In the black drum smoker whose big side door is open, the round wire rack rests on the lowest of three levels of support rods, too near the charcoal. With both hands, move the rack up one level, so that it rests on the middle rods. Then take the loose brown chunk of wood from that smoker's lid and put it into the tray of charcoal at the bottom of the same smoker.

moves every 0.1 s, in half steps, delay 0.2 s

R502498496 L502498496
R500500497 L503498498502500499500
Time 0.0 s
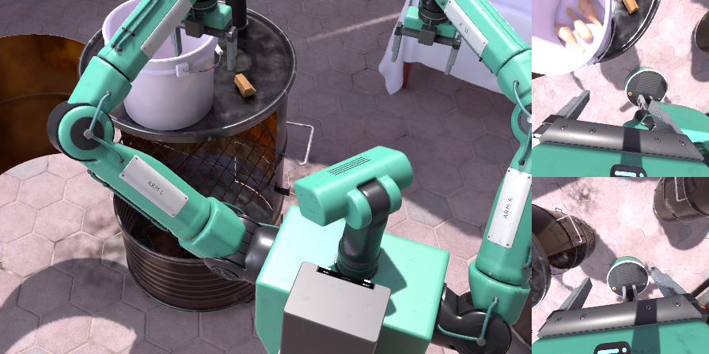C548 R596721542500600500594500465110e630685457 L475704521500600500593500464110e425692455

R496504498501500502500 L503500498502500496500
R490512500502500506500 L506502495503500490500
R487518503502500509500 L509506495502502486500
R482526504503500510500 L513508494504502479500
R477532506506502513500 L516510495505502473500
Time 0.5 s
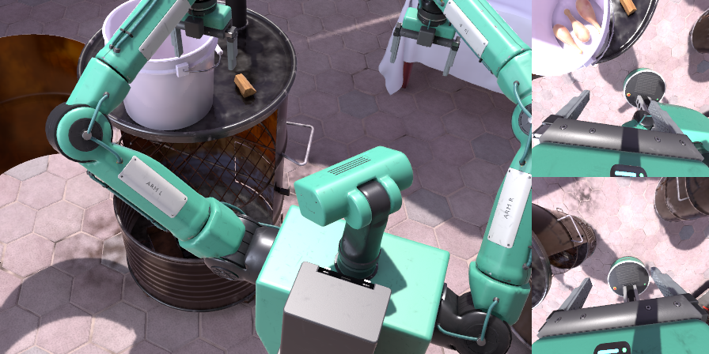C548 R595723542499600501594501465110e630685457 L476704520503600501593498464110e424694455

R469538506505502516500 L518510494505504468500
R465544507506500518500e519510508 L519512492506504465500
R465548510508500519500e519512508 L521514494506504462500
R463546508506502521500e520514510 L521512494506504462500
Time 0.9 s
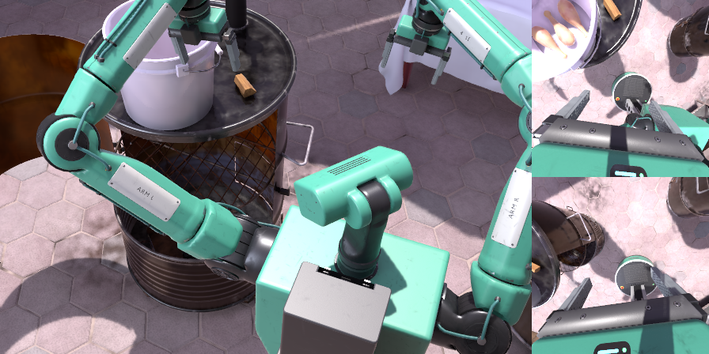C548 R588731544488599504593513464110e635687458 L479707520524597504590479461110e415704456

R465546507505502519500 L522510493506504462500
R466546509508500519500 L522510493506504462500
R465546510508500519500 L519510492506504462500
R465546510506502521496 L519508492506504462500
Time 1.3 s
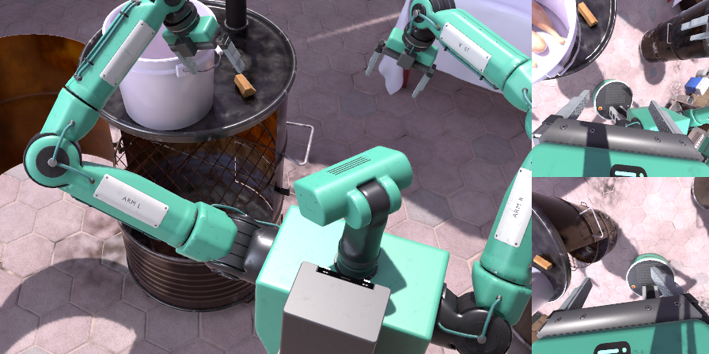C548 R581741546475596509590527464110e640690460 L483710519550586507580457458110e405719459

R463546508505502519500e515522519 L519508492506504462500
R465544507506500518495e514522517 L519510492507504464500
R469540506508500517500e514522517 L517508492507502467500
R474534505507500515500e515522516 L515506493505502471500
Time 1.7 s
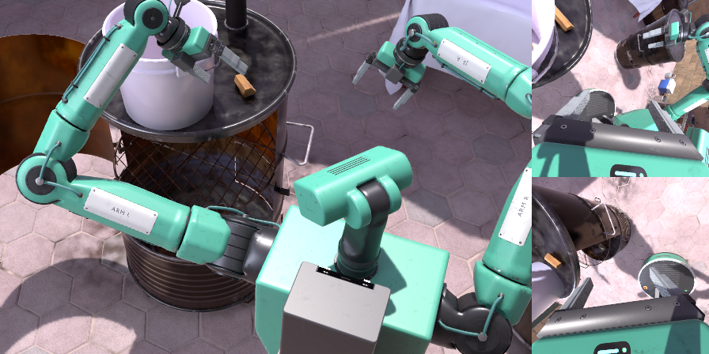C548 R573751549462591513585541465101e644695463 L487712518572569509564439453110e398740466

R478530505506500513500e512520516 L519502492504504476500
R477532506504500515493e512524519 L517504492506504475500e545636635
R471540505506500518500 L511508491506502469500e571658648
R468544508508502519493 L500520497503500465500e580660618
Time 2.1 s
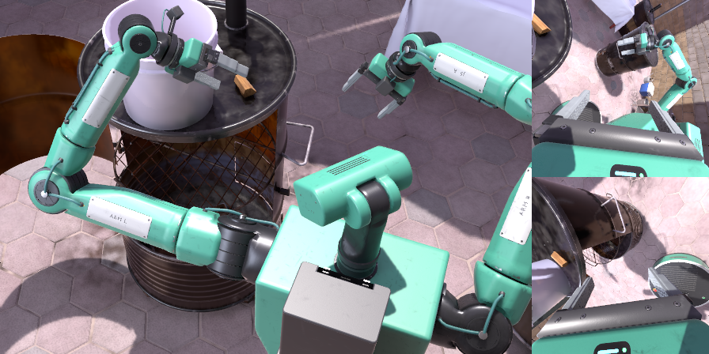C548 R567759551452586517580551468095e647699466 L490714517585552510550429449110e401764487

R467546506508502519500 L492524493503498465500
R467542503508500519493 L479532493500494464500
R467544506508500519500 L466544496497490467500
R465546507508500519493 L452556500494484469500
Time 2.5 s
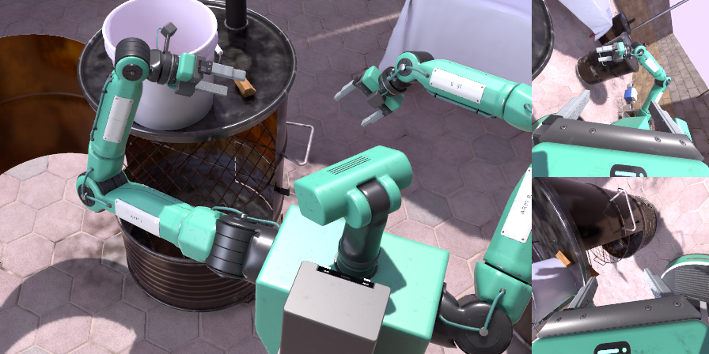C548 R560769553441578521572563470081e650707471 L489718516595529512531421448110e418796506

R467546506508500519500 L440566501492480471500
R467544506508500519493 L433572502492480473497
R468544508508502519500e506554531 L430574502492480473500
R467544506508502519494 L427574501491478472500e561600445
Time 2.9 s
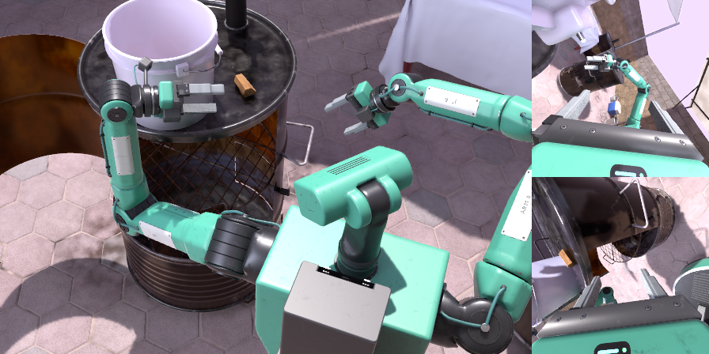C548 R552779555431568525562574474067e654718477 L478731517597507523517412455110e434823504

R467544506509502518500 L426576503489478473500e543594415
R467544506509502518496 L426576503489478473500e539584411
R467542506508504517500 L426576503491478472500e538578403
R467542506508506517500 L427574504491478472497e546566416
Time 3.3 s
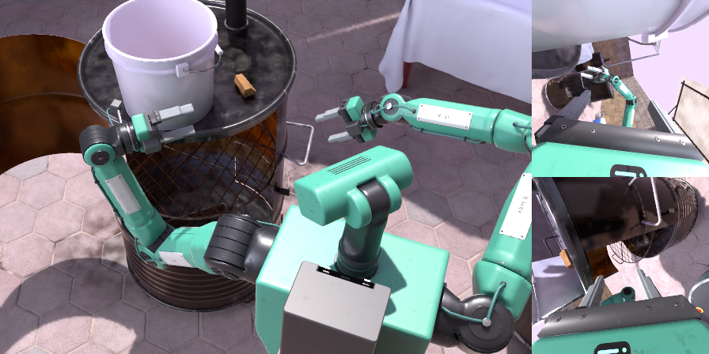C548 R545788557423556530552583478056e655730484 L462748518592489539505407463107e445843489

R465540504510508515500 L424576504491478472500
R467542503510510515500 L425576505489478473500
R465542504511512514500 L425578508490480475500
R465540504510512513497 L426576513490480477500
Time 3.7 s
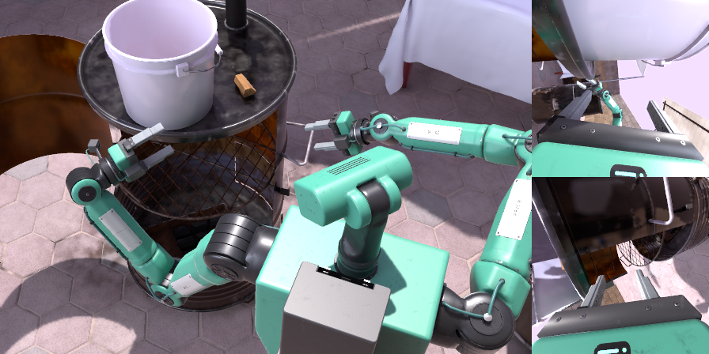C548 R538798558418545536541589481056e654742489 L446764519580474554490405469104e456855474

R465540504510512513497 L429576520489482483500e534516481
R468540505508514514500 L435574531489484489500e516510482
R468542505510514515500 L440576540488486494500e492508458
R468540505511514514500 L442576549486486501500e478502456
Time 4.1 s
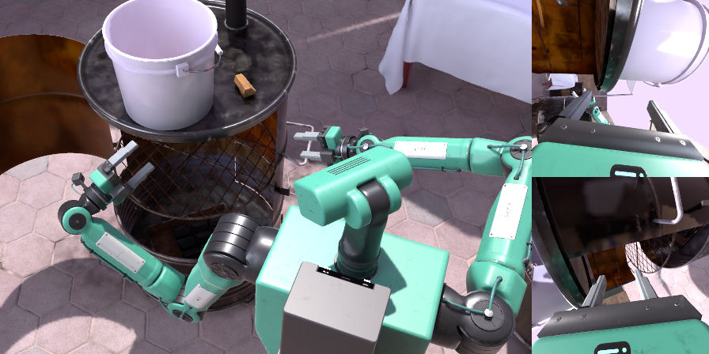C548 R530807560418534546530594484053e650754493 L431781523567467566480406474104e463859469

R467538503510512513500 L445574556486488508500
R467538503510512513500 L448574564486490511500
R465542504511514514500 L449576568484492512500
R468540505511514514500 L448574566484492512500
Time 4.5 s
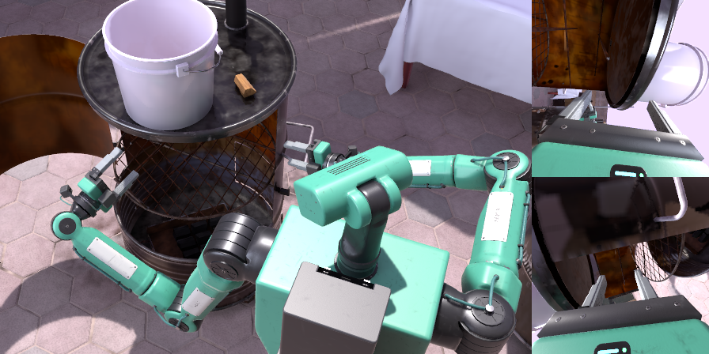C548 R523816561420523556519597488053e644769496 L418797534562475575483403481104e458858464

R467540503510512513500 L447574565486490514500
R470536504510512513500 L450570562487490513500
R470534501508512514500 L453564560486492511500
R476530501507510512500 L460556552487494510500
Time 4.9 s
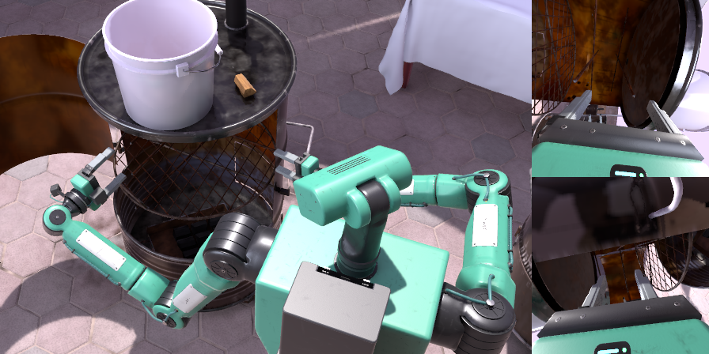C548 R516825562424511564509599494053e637787496 L407813548559488580492401491104e451855465

R481524502506508508500 L467544539491494507500
R488516501505506506500 L477530529495494507500
R492510499504504505500 L484518518497496505500
R494504499 L492508509497498502500
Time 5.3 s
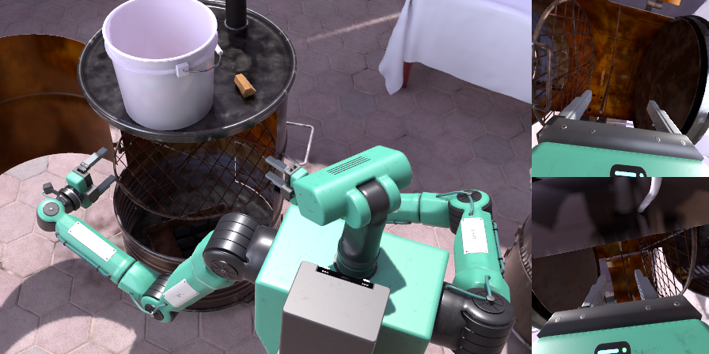C548 R511831563428502570502600499053e632799494 L399825558556498583498400498104e445851468

R498500497
hold
L502498499
R502498499
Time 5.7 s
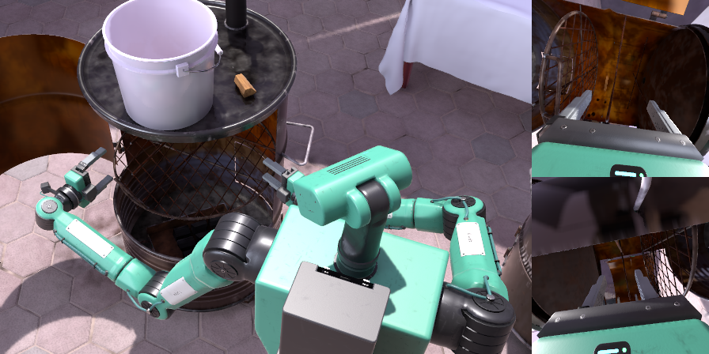C548 R510832563429500571500600500053e631801493 L397827561555500584500400500104e444851468

hold
hold
R502496496 L502494496
hold
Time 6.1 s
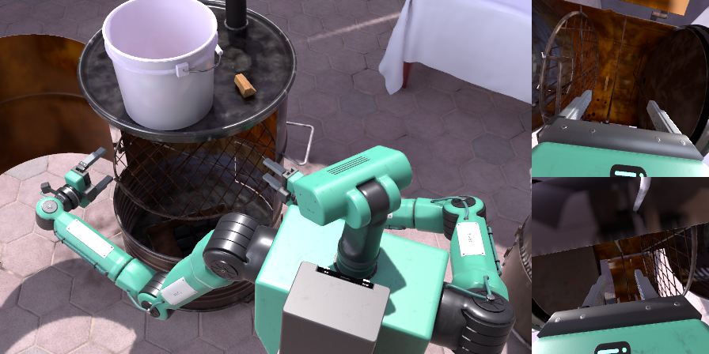C548 R510832563429500570500600500053e631801493 L397827561555500584500400500104e444851468

hold
L502496499
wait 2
R502504499e499514498 L500504497e502506506
R502516499e499526498 L500516497e502518506
R502530499e497536500 L502530499e500532503
